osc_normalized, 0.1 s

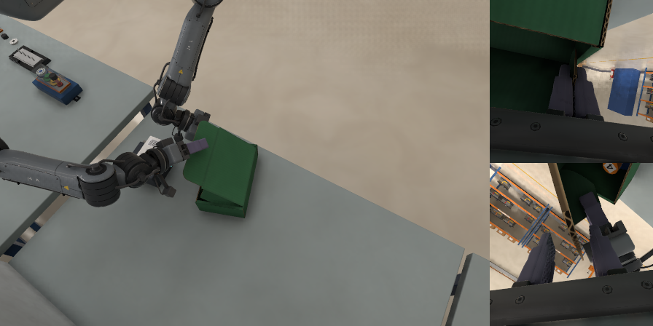R 394 -92 206, 26 82 -52, -70 -21 -68, 44. L 408 15 106, 82 22 -53, -28 96 -4, 7. Base. Camera 772 -413 932, -28 40 -87, 89 46 -7

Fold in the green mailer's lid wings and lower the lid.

[0.001, 0.002, 0.005, 0.000, 0.000, 0.000, 0.87, 0.002, 0.000, -0.003, 0.009, -0.003, 0.001, 0.01, 0.000, 0.000, 0.000]
